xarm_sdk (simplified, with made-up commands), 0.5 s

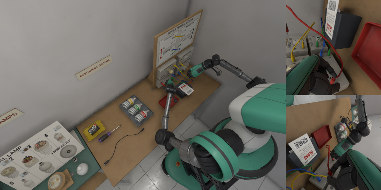R 537 -181 214, 66 -3 -75, -19 96 -21, 2, tips 16 34 124, 16 57 126, 7 44 65, -10 42 58, -22 41 53. L 607 -8 94, 67 19 -72, -16 98 12, 6, tips 14 -29 125, 17 -57 123, 6 -44 74, -10 -41 66, -21 -39 59. Base. Camera 76 485 1053, 49 -25 -84, -51 -86 -4
right.set_servo_cartesian([536.6, -180.9, 214.4, -164.4, 38.8, -158.6])
right.set_gripper_position(17)
right.move_thumb(15.8, 33.9, 123.9)
right.move_index(15.8, 57.4, 126.0)
right.move_middle(6.6, 44.2, 65.4)
right.move_ring(-10.0, 42.1, 57.9)
right.move_little(-21.6, 40.5, 52.8)
left.set_servo_cartesian([606.6, -7.8, 93.7, 170.8, 43.3, -177.2])
left.set_gripper_position(54)
left.move_thumb(14.3, -29.3, 124.7)
left.move_index(16.8, -57.1, 123.4)
left.move_middle(6.1, -43.6, 74.2)
left.move_ring(-9.7, -40.7, 65.6)
left.move_little(-21.0, -39.4, 59.5)
base.move(0.0, 0.0, 0.0)

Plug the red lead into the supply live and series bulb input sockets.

right.set_servo_cartesian([538.5, -180.3, 213.4, -164.4, 38.7, -158.6])
right.set_gripper_position(0)
right.move_thumb(16.7, 40.1, 122.1)
right.move_index(16.9, 49.2, 123.2)
right.move_middle(6.6, 44.2, 64.6)
right.move_ring(-10.1, 42.2, 57.8)
right.move_little(-21.3, 40.5, 53.0)
left.set_servo_cartesian([620.4, -3.9, 94.6, 170.7, 43.9, -176.8])
left.set_gripper_position(103)
left.move_thumb(15.4, -29.4, 124.7)
left.move_index(13.1, -68.8, 126.6)
left.move_middle(6.3, -43.6, 74.3)
left.move_ring(-9.7, -40.6, 65.2)
left.move_little(-21.1, -39.5, 59.3)
